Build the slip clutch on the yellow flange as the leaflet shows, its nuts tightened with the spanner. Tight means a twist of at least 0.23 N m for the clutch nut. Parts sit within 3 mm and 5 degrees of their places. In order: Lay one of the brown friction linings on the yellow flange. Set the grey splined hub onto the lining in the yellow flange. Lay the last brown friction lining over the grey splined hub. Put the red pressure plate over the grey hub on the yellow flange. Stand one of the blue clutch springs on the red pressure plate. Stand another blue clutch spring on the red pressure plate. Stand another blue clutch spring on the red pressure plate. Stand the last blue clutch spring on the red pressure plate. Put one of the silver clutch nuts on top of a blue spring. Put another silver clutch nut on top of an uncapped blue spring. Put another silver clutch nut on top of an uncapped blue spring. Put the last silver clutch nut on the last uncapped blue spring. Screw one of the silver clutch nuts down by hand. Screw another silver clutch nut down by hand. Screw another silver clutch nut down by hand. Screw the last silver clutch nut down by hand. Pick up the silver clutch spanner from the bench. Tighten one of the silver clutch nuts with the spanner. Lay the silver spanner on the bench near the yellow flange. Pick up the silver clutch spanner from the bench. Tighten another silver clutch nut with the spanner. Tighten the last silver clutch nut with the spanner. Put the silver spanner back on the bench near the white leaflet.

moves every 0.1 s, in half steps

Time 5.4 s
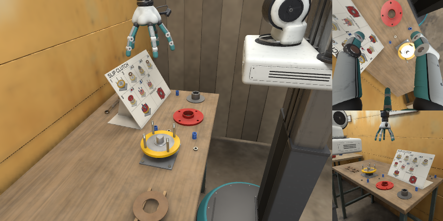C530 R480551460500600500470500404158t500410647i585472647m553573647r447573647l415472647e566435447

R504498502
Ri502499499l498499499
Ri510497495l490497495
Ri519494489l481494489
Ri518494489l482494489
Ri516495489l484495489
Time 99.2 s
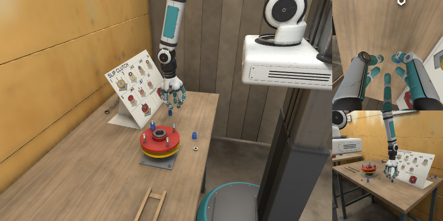C530 R504629488512599499444507583042t500471647i528491647m517524647r483524647l473491647e527470474

R478490504498462517500
R482492504499464515500
R486494501501466512500
R492496502501470507500
R496498500499476502500
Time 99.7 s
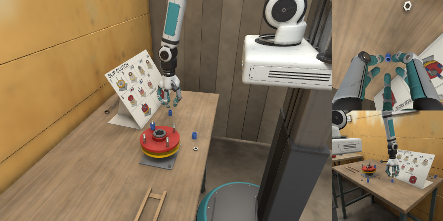C530 R498627488500600500420500560042t500471647i528491647m517524647r483524647l473491647e528468474

R499500502500486500500
hold
R503498499
hold
hold
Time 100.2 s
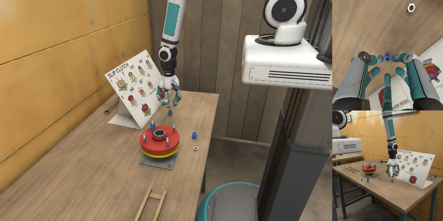C530 R498627488500600500416500555042t500471647i528491647m517524647r483524647l473491647e528468474

hold
R502510501t500504500i496502500m498497500r502497500l503501500
R504520502t500503499i495502498m498497499r503497499l505501498
R503530504500502500500t500511495i485505493m491488493r509488493l515505493
R501536503500504500500t500501500i498500500m499499500r501499500l501500500
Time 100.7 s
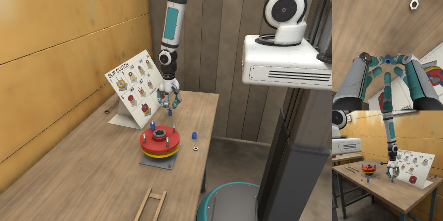C530 R498633489500600500417500556027t500478644i519494644m512517644r488517644l481494644e526472475

R502540501t500504499i495501498m497496498r503496498l504501498
R503538499t500507497i491503495m494492496r506492496l509503495
R502532501t500498500i502500501m502502501r498502501l498499501
R502524501t500495502i506498503m503504503r497504503l494498503
Ri510497505m506508505r494508505l490497505
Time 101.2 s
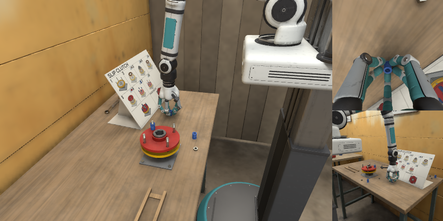C530 R498642489501600500417501556029t500476645i520493645m513518645r487518645l479493645e522480477

R502502501t500497502i506498503m503504503r497504503l494498503
Ri502499501l498500501
hold
Rt500502500i498501500m498498500r501498500l502501500
Rt500505500i495502500m496495500r504495500l505502500
hold
